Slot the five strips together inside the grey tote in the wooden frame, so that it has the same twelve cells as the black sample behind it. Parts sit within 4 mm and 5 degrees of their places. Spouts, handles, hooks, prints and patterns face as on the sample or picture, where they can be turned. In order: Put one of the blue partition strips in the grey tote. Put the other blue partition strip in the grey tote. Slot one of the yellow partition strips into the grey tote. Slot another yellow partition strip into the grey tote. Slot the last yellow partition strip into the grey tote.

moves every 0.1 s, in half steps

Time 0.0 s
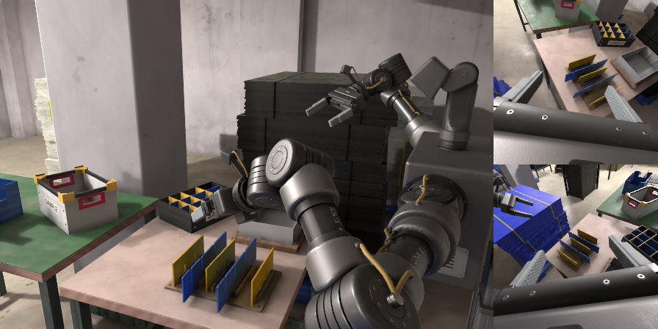C517 R553553535417545468459490591110e628532614 L486588445455556569584501554110e534578346

hold
R500496500 L500496500
R500484500e500484500 L500484500e500484500
R500468500e500468500 L500468500e500468500
R500452500e500454500 L500452500e498454501
R503442501e502450499 L502442499e493454505
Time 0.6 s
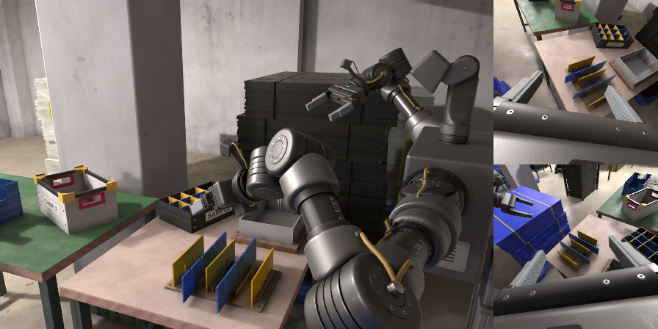C517 R553548535417545468459490591110e628527614 L486583445455556569584501554110e534573346

R502442499e502448499 L503442501e493452505
R500448500e502450499 L501448502e496452502
R500456500e500454500 L500456500e500452500
R500454500e500456500 L500454500e500454500
R500456500e500456500 L500456500e500456500
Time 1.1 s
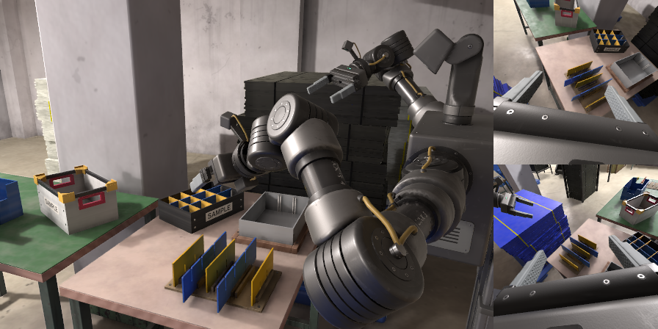C517 R553535535417545467459490591110e628516614 L486571445455556569584501554110e533561347

R500456500e500456500 L500456500e500456500
R501460502e498456501 L500460500e502456499
R500460500e499456503 L500458500e505452496
R500468500e497458503 L500466500e508454494
R502482499 Le507472495
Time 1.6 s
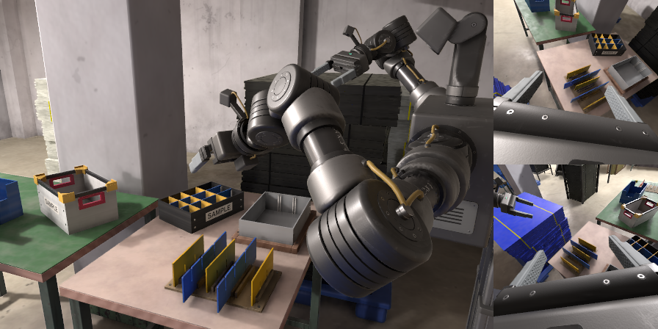C517 R553525535417545468459490591110e628505614 L486561445455556569584501554110e534550346

hold
hold
R498498501
hold
hold
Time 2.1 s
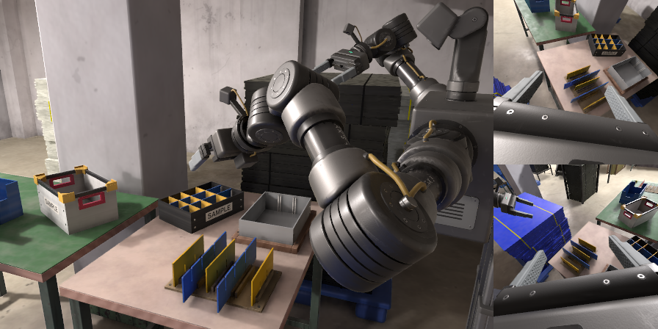C517 R553525535417545468459490591110e628504614 L486560445455556569584501554110e534549346

B500500502
B500500511
B500500526
L501498497 B500500543
B500500557
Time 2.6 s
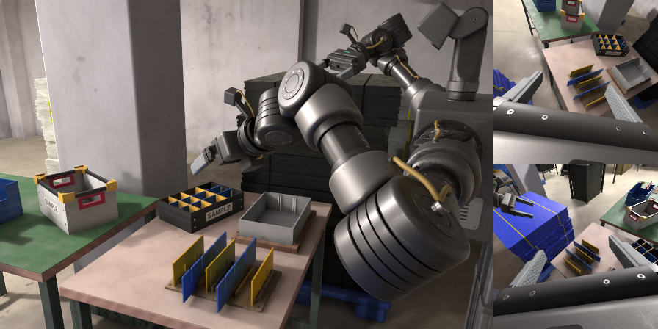C517 R550525530419545462453490588110e619504614 L488560436451557566581501559110e542549340

R499500494 L501500493 B500500567
B500500572
R499500498 L501500497 B500500575
R500498500 B500500573
B500500570
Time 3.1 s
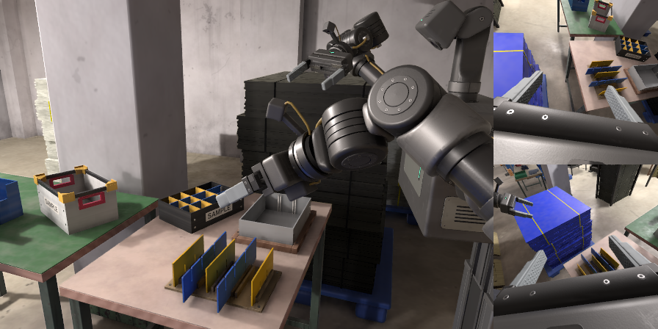C517 R538525505431545443433490573110e583504604 L502560399436556552563501578110e580549320

B500500563
B500500551
B500500537
R500500504 L500498504 B500500521
R501500506 L498498505
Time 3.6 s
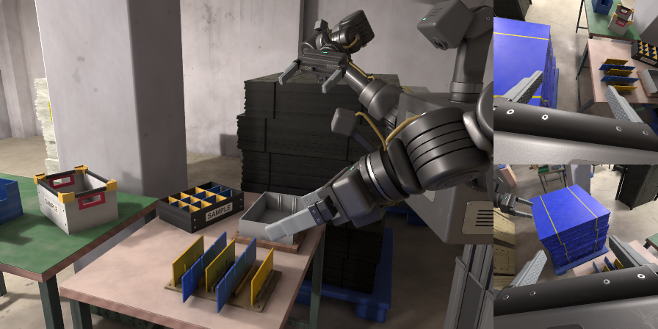C517 R534524488442545433422490561110e562504594 L516560377428556540549501587110e605549313

L497498508
R500500504
hold
L501500497
hold
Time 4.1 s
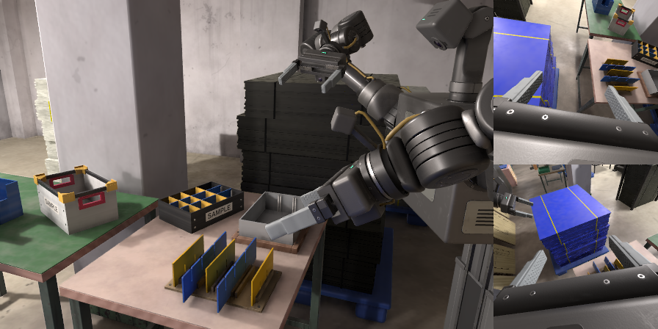C517 R533524489442545432421490561110e562504594 L516560378428556540549501587110e604549313

hold
hold
R493514503501500497460
R484532503505498496460
R469564504509496492460
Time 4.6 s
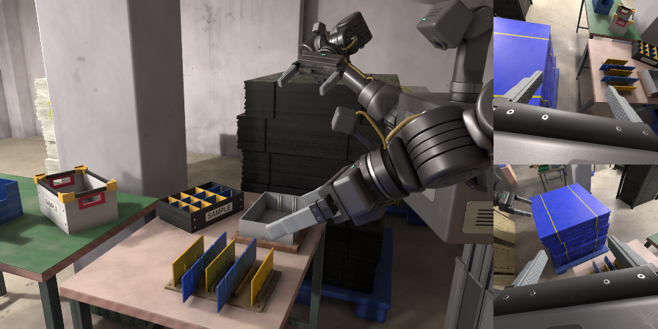C517 R532527489442547433421490561099e561506594 L516560378428556540549501587110e604549313

R455588506512494488460
R447604509513492486460
R447608509514492487460
R450610510514492487460
R452608510516494487471e470564500
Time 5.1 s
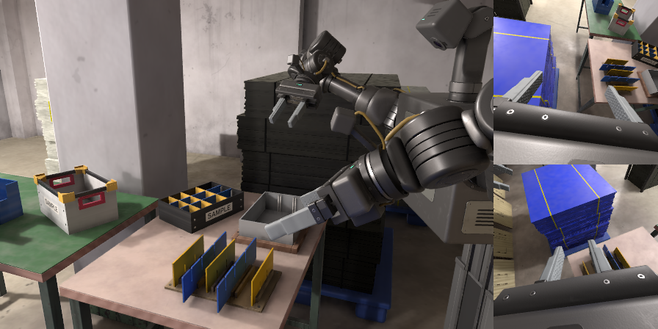C517 R521551491452559435417492555036e551522595 L516560378428556540549501587110e604549313

R451610508516494487500e472562495
R451610508516494487500e472562490
R454612509516492487500e473564488
R455612511516492487500e477556486
R456612510517494489500e475556482
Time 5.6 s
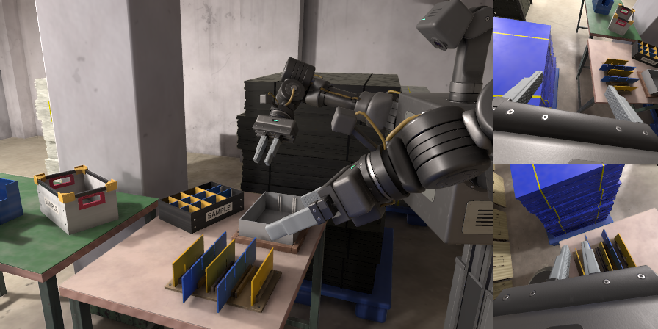C517 R509577493464573442413495549021e545537593 L516560378428556540549501587110e604549313

R458612509517494489500e475554478
R460614508517494489500e475554472
R462614507517492489500e477548471
R465614509518494490500
R467616510518494490500
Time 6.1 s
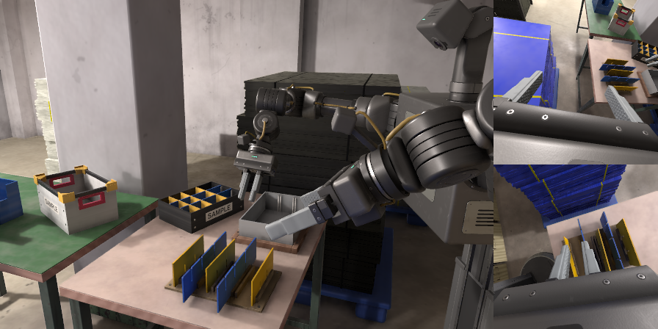C517 R499605495474583451410497543021e539549586 L516560378428556540549501587110e604549313

R471616508518494490500
R475614508518492490500
R483608505516494491500
R489596505514494492500
R495570504510496493500
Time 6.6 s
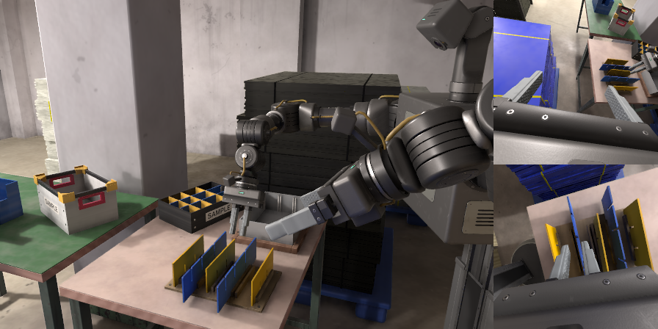C517 R494631496484591461407500537021e534561577 L516560378428556540549501587110e604549313

R499544503507498497500
R501520502
hold
hold
hold
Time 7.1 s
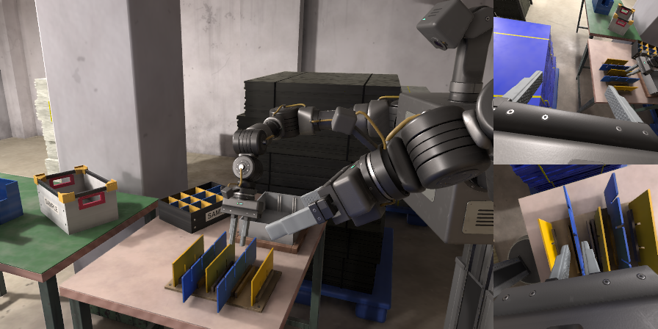C517 R494637497486592464407500537021e533563574 L516560378428556540549501587110e604549313

R500514500
R503532501
R504558500
R503570501
R501572502
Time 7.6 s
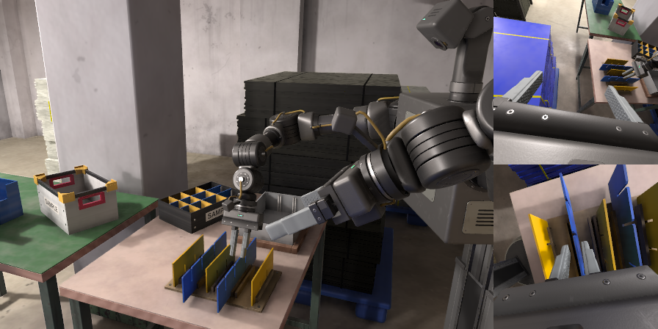C517 R494648497486592464407500537021e534569573 L516560378428556540549501587110e604549313

R501564502
R503546501
R502530499
R500512500
hold
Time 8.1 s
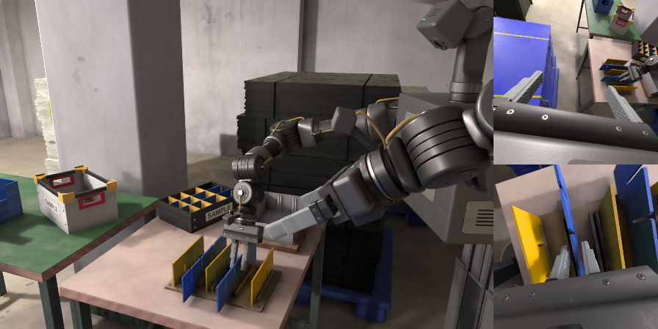C517 R495657497486592464407500537021e535575572 L516560378428556540549501587110e604549313

hold
R500500500
hold
R500500500500500500479
hold
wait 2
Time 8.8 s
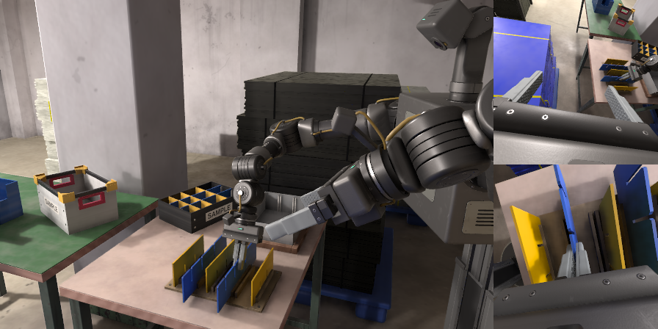C517 R495657497486592464407500537003e535575572 L516560378428556540549501587110e604549313

hold
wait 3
R500484500
R500464500
R500432500
R500408500
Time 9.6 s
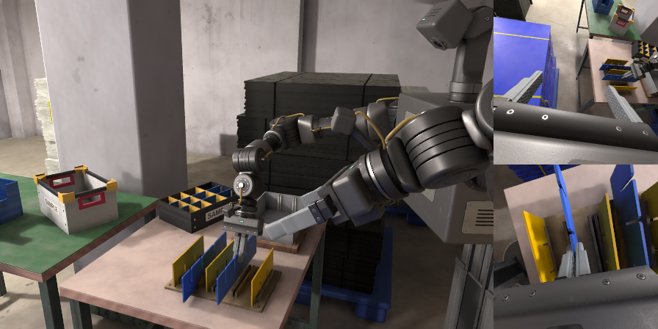C517 R494649497485592464407500537003e534572573 L516560378428556540549501587110e604549313

R501390506
R504392516e497424519
R514416548e516440548
R524444581502498499500
R529470605
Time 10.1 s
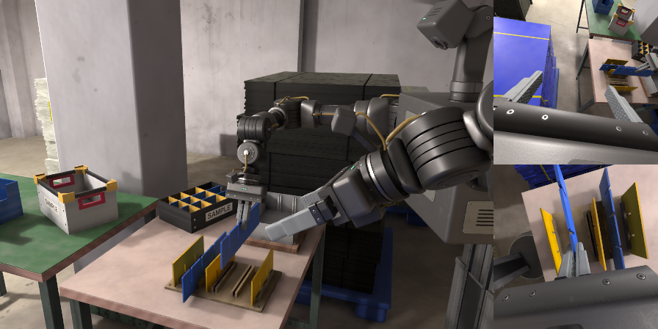C517 R497628507486592465407499536003e537558582 L516560378428556540549501587110e605549313

R530482611
R531492615
R532494612
R532496610
R532498610501500497500
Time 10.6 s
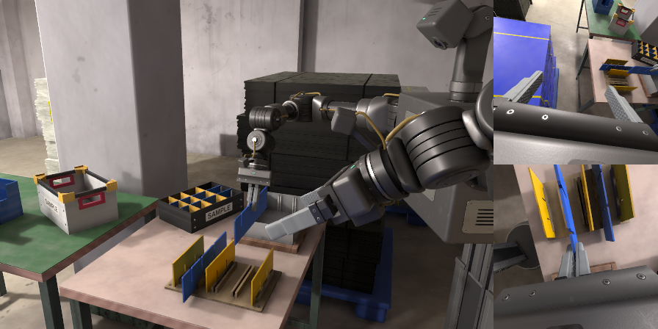C517 R505626534486592465407499536003e552556603 L516560378428556540549501587110e605549313

R531500613
R531500613502500499500
R532500612
R532500610
R532500612e574490547
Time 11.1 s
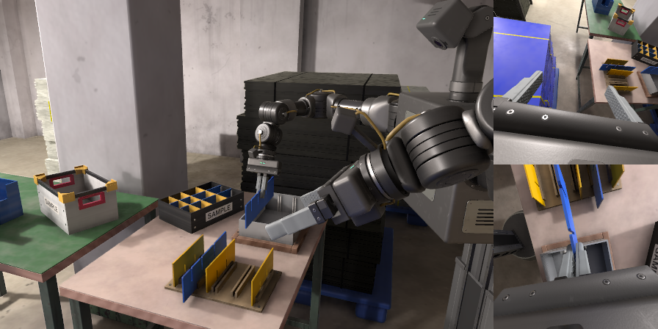C517 R513626561486593465407500536003e571555618 L516560378428556540549501587110e605549313

R530500611502498499500e570488538 Le498502501
R531502613e565490535
R532504610
R528500601
R524502588
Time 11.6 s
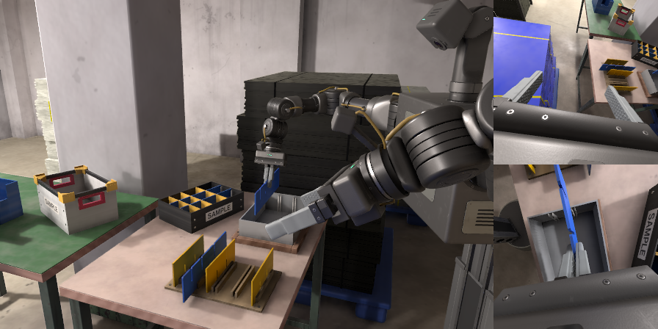C517 R520627587487593466406500535003e587553626 L516560378428556540549501587110e605549313

R517504565
R511504541
R506504519
hold
hold
hold
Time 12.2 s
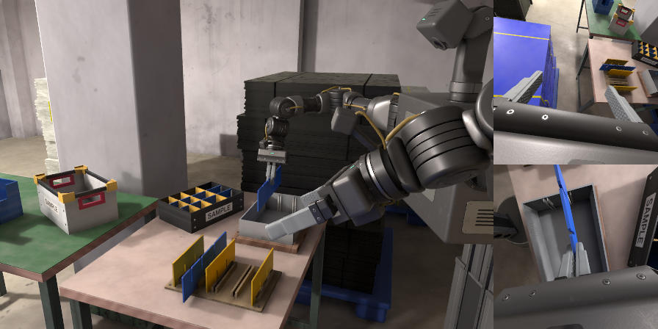C517 R522627595487593466406500535003e591553627 L516560378428556540549501587110e605549313

R500514500
R498530501502500499500
R498542501
R500544500
R500536500
